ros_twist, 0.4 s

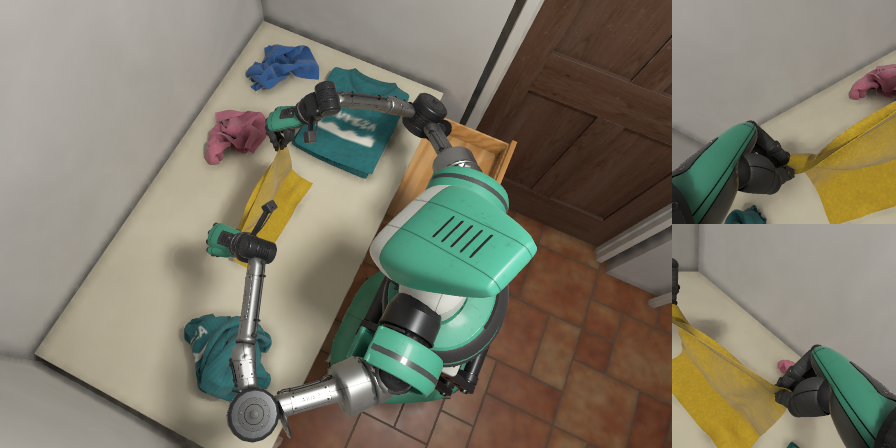R 545 -169 1056, 4 18 -98, 96 27 8, 0, tips 13 43 124, 21 50 126, 2 47 125, -13 47 121, -27 49 109. L 538 105 1009, 10 -13 -99, -99 -10 -9, 0, tips 16 -42 124, 22 -52 126, 5 -47 125, -13 -47 121, -28 -49 109. Base. Camera 136 351 2187, 15 -32 -93, -89 -45 2

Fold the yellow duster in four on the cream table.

right_twist: {linear: {x: 0.072, y: 0.000, z: -0.075}, angular: {x: -0.07, y: 0.04, z: 0.02}}
right_gripper: {position: 0.000}
right_thumb: {thumb_x: 0.000, thumb_y: 0.000, thumb_z: 0.000}
right_index: {index_x: 0.000, index_y: 0.000, index_z: 0.000}
right_middle: {middle_x: 0.000, middle_y: 0.000, middle_z: 0.000}
right_ring: {ring_x: 0.000, ring_y: 0.000, ring_z: 0.000}
right_little: {little_x: 0.000, little_y: 0.000, little_z: 0.000}
left_twist: {linear: {x: 0.073, y: 0.002, z: -0.074}, angular: {x: 0.05, y: 0.07, z: 0.08}}
left_gripper: {position: 0.000}
left_thumb: {thumb_x: 0.000, thumb_y: 0.000, thumb_z: 0.000}
left_index: {index_x: 0.000, index_y: 0.000, index_z: 0.000}
left_middle: {middle_x: 0.000, middle_y: 0.000, middle_z: 0.000}
left_ring: {ring_x: 0.000, ring_y: 0.000, ring_z: 0.000}
left_little: {little_x: 0.000, little_y: 0.000, little_z: 0.000}
cmd_vel: {linear: {x: 0.000, y: 0.000}, angular: {z: 0.000}}
